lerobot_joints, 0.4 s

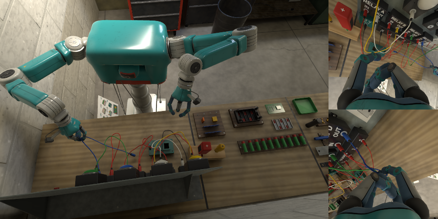R joints 86 61 -59 104 -91 84 51, 512 -189 1093, 33 18 -93, -91 -18 -36, 0, tips 0 22 80, 4 0 121, 0 -8 98, -6 0 122. L joints 126 90 -93 129 -82 66 50, 424 249 1194, 58 -18 -80, 76 -24 60, 0, tips 0 -22 80, 15 0 123, 0 8 98, -15 0 123. Torso joints 443. Base. Camera 712 187 1860, -42 1 -91, 0 100 1
{"right_j1.pos": 85.6, "right_j2.pos": 60.7, "right_j3.pos": -59.0, "right_j4.pos": 104.5, "right_j5.pos": -91.5, "right_j6.pos": 83.7, "right_j7.pos": 50.7, "right_grip.pos": 0, "right_thumb_x.pos": 0.0, "right_thumb_y.pos": 22.2, "right_thumb_z.pos": 79.8, "right_index_x.pos": 4.1, "right_index_y.pos": 0.0, "right_index_z.pos": 120.7, "right_middle_x.pos": 0.0, "right_middle_y.pos": -7.6, "right_middle_z.pos": 97.5, "right_ring_x.pos": -6.3, "right_ring_y.pos": 0.0, "right_ring_z.pos": 122.1, "left_j1.pos": 126.2, "left_j2.pos": 89.9, "left_j3.pos": -93.0, "left_j4.pos": 129.1, "left_j5.pos": -81.6, "left_j6.pos": 66.0, "left_j7.pos": 50.3, "left_grip.pos": 0, "left_thumb_x.pos": 0.0, "left_thumb_y.pos": -22.1, "left_thumb_z.pos": 79.8, "left_index_x.pos": 15.1, "left_index_y.pos": 0.0, "left_index_z.pos": 122.9, "left_middle_x.pos": 0.0, "left_middle_y.pos": 7.7, "left_middle_z.pos": 97.5, "left_ring_x.pos": -15.2, "left_ring_y.pos": 0.0, "left_ring_z.pos": 122.7, "t1.pos": 442.9, "forward.pos": 0.0, "left.pos": 0.0, "turn_left.pos": 0.0}

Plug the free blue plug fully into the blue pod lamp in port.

{"right_j1.pos": 79.5, "right_j2.pos": 60.3, "right_j3.pos": -59.7, "right_j4.pos": 107.4, "right_j5.pos": -93.1, "right_j6.pos": 78.6, "right_j7.pos": 57.9, "right_grip.pos": 0, "right_thumb_x.pos": 0.0, "right_thumb_y.pos": 23.9, "right_thumb_z.pos": 84.5, "right_index_x.pos": 2.5, "right_index_y.pos": 0.0, "right_index_z.pos": 119.8, "right_middle_x.pos": 0.0, "right_middle_y.pos": -16.6, "right_middle_z.pos": 86.8, "right_ring_x.pos": -2.6, "right_ring_y.pos": 0.0, "right_ring_z.pos": 119.9, "left_j1.pos": 126.2, "left_j2.pos": 89.9, "left_j3.pos": -93.0, "left_j4.pos": 129.1, "left_j5.pos": -81.6, "left_j6.pos": 66.0, "left_j7.pos": 50.3, "left_grip.pos": 0, "left_thumb_x.pos": 0.0, "left_thumb_y.pos": -23.4, "left_thumb_z.pos": 85.1, "left_index_x.pos": 15.0, "left_index_y.pos": 0.0, "left_index_z.pos": 123.0, "left_middle_x.pos": 0.0, "left_middle_y.pos": 16.7, "left_middle_z.pos": 86.7, "left_ring_x.pos": -15.0, "left_ring_y.pos": 0.0, "left_ring_z.pos": 122.7, "t1.pos": 442.8, "forward.pos": 0.1, "left.pos": 0.0, "turn_left.pos": 0.0}
